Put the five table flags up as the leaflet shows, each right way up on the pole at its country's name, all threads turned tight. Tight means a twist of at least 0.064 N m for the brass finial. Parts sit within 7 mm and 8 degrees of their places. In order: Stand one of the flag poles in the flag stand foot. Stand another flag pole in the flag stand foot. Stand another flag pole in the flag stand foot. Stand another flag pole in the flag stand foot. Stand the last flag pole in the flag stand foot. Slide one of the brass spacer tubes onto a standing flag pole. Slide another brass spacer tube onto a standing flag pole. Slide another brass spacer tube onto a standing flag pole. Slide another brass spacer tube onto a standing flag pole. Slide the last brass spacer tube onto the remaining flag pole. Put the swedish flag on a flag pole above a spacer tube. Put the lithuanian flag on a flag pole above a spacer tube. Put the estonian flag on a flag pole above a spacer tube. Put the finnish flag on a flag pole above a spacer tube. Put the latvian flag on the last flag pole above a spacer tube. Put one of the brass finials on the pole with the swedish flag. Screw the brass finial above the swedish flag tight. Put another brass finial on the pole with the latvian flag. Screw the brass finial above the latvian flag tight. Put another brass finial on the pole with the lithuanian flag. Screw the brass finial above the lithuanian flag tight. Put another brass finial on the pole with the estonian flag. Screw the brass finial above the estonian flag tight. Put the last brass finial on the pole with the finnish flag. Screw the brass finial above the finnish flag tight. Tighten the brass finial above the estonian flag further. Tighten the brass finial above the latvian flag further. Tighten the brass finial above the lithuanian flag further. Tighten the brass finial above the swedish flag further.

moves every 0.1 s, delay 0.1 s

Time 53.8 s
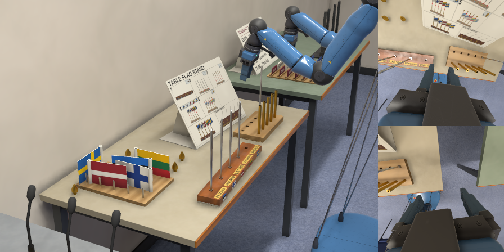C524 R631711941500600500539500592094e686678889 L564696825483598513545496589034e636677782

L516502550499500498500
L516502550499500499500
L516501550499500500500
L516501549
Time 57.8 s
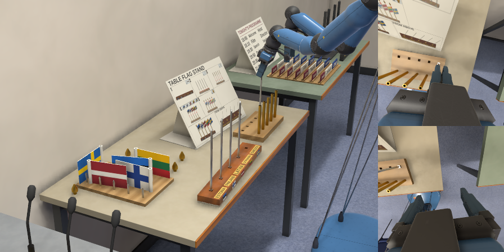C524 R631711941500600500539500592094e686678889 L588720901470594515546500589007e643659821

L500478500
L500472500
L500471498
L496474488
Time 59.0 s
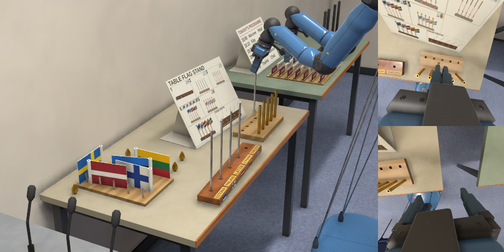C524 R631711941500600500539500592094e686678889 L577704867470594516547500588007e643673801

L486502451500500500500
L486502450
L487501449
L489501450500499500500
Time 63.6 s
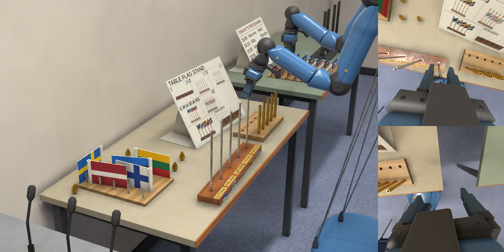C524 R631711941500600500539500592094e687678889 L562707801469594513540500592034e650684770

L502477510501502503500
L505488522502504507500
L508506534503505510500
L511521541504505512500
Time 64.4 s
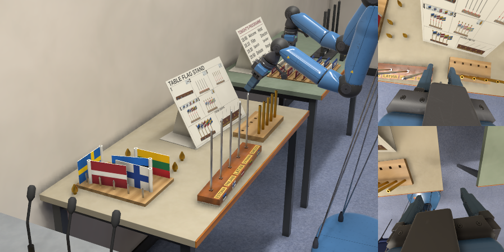C524 R631711941500600500539500592094e686678889 L568709824451583525549503587040e662686770

L517535537510506512500
L518534536510507512500
L517528529509507510500
L514521522507506508500
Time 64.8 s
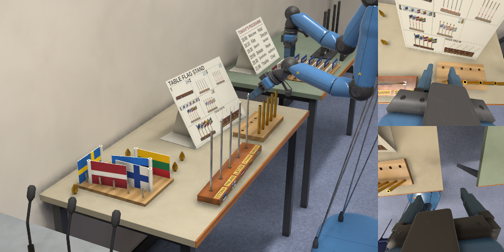C524 R631711941500600500539500592094e686678889 L575724840439569540556501583040e671687764

L508512512504504504500
hold
hold
hold
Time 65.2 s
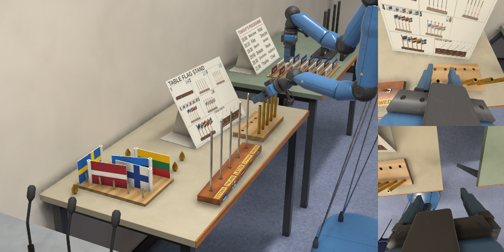C524 R631711941500600500539500592094e686678889 L579729846437562548561500579040e673687763

hold
hold
hold
L500512500
L499524500
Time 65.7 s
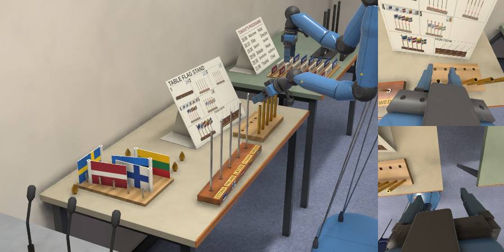C524 R631711941500600500539500592094e687678889 L579730846437562548561500579040e673687763

L499530500
L500531500
L500530500501500500500
L500528500
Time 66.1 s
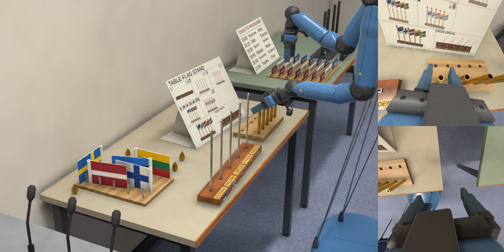C524 R631711941500600500539500592094e687678889 L579743846438562548561500579040e672687764

L501522499
L501515499
L500507500
L500502500
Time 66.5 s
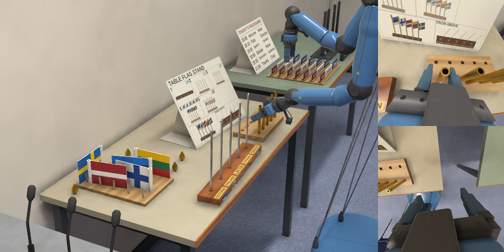C524 R631711941500600500539500592094e687678889 L579752846438561548561499579040e670687766

hold
L500499500500500500460
hold
L500500500
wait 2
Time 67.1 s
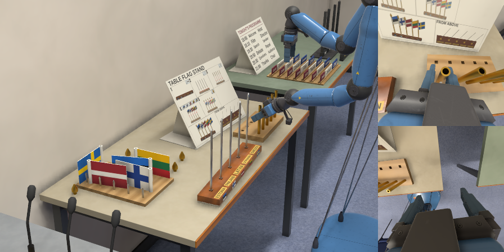C524 R631711941500600500539500592094e687678889 L579752846438561548561499579022e669687766

hold
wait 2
L500488500
L500477500
L501473499
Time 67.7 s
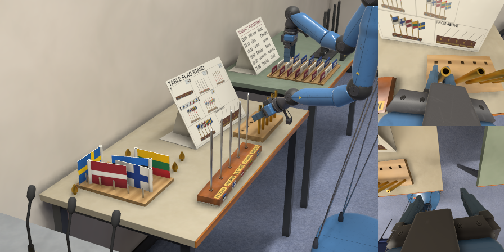C524 R631711941500600500539500592094e687678889 L578750846437561548561500579017e670687766

L500472499
L498469498500499500500
L495466495500498500500
L487464484500495500500
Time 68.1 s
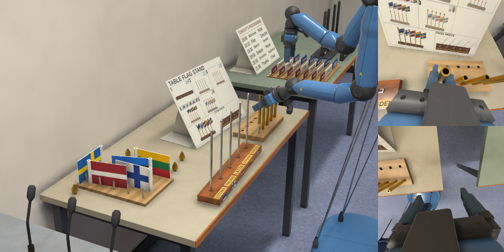C524 R631711941500600500539500592094e686678889 L578738845437561548560499580017e672687763

L478465474500492501500
L473467468500491501500
L472469466500490501500
L472470465500490501500
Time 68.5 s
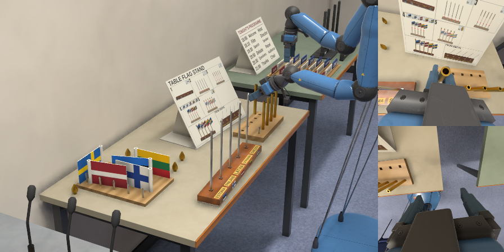C524 R631711941500600500539500592094e686678889 L570722835433561542552500585017e673687763

L472471464499490500500
L472472463499490500500
L473472462500489501500
L475475459500489501500
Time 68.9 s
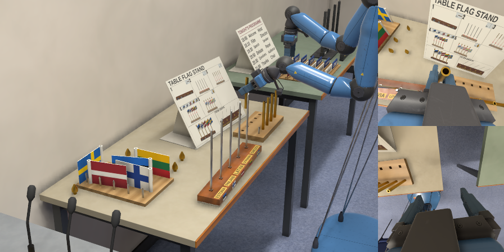C524 R631711941500600500539500592094e687678889 L558710819427561531539500592017e670687764

L477477457500490501500
L479479455500489501500
L480480453500489500500
L481480453500489500500
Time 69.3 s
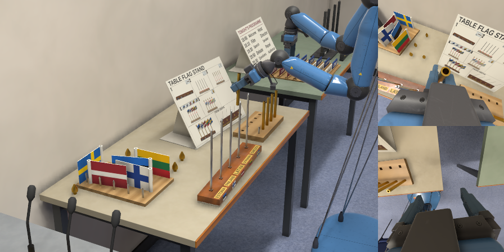C524 R631711941500600500539500592094e687678889 L548699800422560519524500597017e666687765

L483482452500489500500
L487482451500489500500
L491482450500489500500
L494483449500490499500
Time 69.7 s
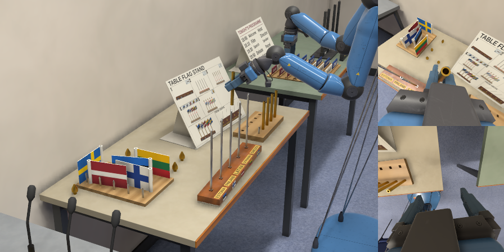C524 R631711941500600500539500592094e687678889 L540691779420560506508499600017e660686764

L497484450500490499500
L498488458499491499500
L499492469499493499500
L500495484
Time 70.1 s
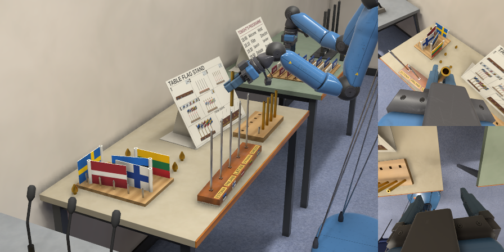C524 R631711941500600500539500592094e686678889 L539685758421561495493500600017e656686762

L500498495
hold
hold
L499501501
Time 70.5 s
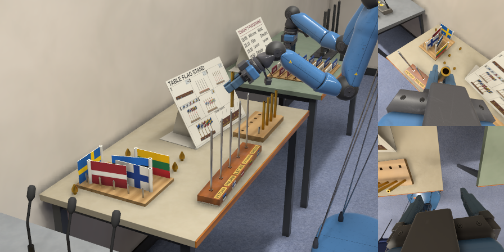C524 R631711941500600500539500592094e687678889 L538683754422562492490500600017e655685761

L498503501
L498505501
L500507500
L501511500
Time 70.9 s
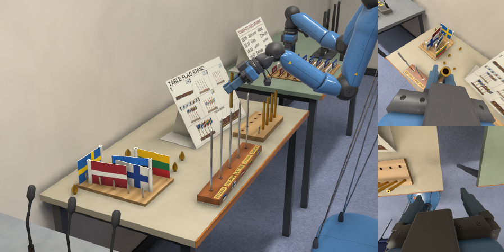C524 R631711941500600500539500592094e686678889 L538685754422562492490500600017e655685762

L501513500
L501508500
L500502500
L500500500
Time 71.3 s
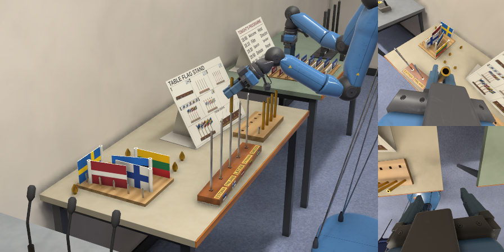C524 R631711941500600500539500592094e686678889 L538689754422562492490500600017e657686762

hold
L500502500
L500513500
L501527500
L501538500
